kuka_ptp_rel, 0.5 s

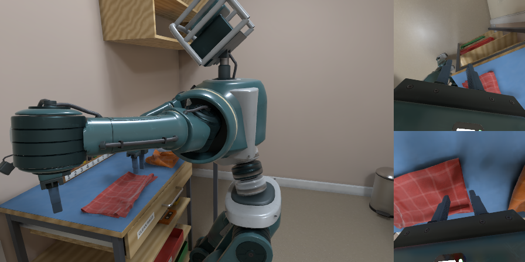R joints 82 38 -98 101 -98 76 64, 445 -140 843, 0 5 -100, 0 -100 -5, 45. L joints 117 68 -121 112 98 -81 -88, 411 327 954, 0 -1 -100, 77 -64 1, 34. Torso joints 380. Base. Camera -110 754 1303, 28 -92 -27, -96 -29 -2

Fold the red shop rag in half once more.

R: PTP_REL {A1 -2.30, A2 -0.37, A3 -1.06, A4 -0.88, A5 -2.20, A6 -2.12, A7 0.10}
